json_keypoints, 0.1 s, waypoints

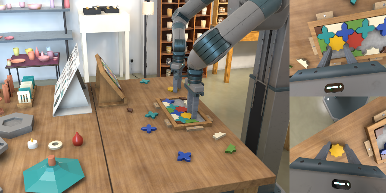R 305 -280 17, 0 0 -100, 60 80 0, 61. L 358 81 29, 0 0 -100, -1 -100 0, 49. Base. Camera 893 1299 683, -22 -89 -40, -97 24 1
{"right": {"points": [305.2, -280.3, 136.6, 281.0, -312.5, 16.6, 329.0, -247.7, 16.6]}, "left": {"points": [357.3, 80.8, 148.6, 357.4, 46.7, 28.5, 358.2, 115.4, 28.6]}, "base": [0.0, 0.0, 0.000]}

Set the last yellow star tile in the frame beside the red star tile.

{"right": {"points": [304.9, -280.1, 136.6, 293.2, -296.6, 16.6, 317.1, -263.6, 16.6]}, "left": {"points": [358.0, 81.6, 148.4, 357.9, 42.6, 28.5, 357.9, 119.3, 28.2]}, "base": [-0.4, -0.5, 0.000]}
